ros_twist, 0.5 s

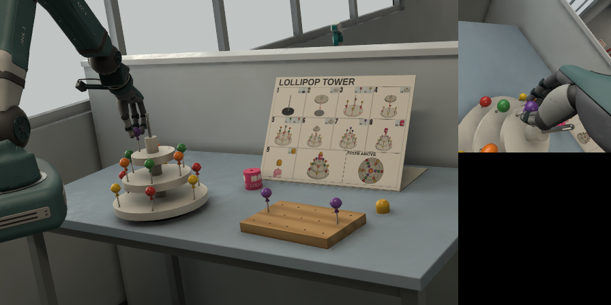R 401 414 214, 0 -1 -100, 65 76 -1, 18, tips 16 29 124, 21 61 126, 4 63 125. Base. Camera 30 -1349 598, 32 91 -26, 92 -36 -13

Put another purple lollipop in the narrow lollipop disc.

twist: {linear: {x: 0.000, y: 0.000, z: 0.000}, angular: {x: 0.00, y: 0.00, z: 0.00}}
gripper: {position: 0.034}
thumb: {thumb_x: 0.000, thumb_y: -0.016, thumb_z: 0.001}
index: {index_x: 0.000, index_y: 0.023, index_z: 0.000}
middle: {middle_x: 0.000, middle_y: 0.016, middle_z: 0.000}
cmd_vel: {linear: {x: 0.000, y: 0.000}, angular: {z: 0.000}}
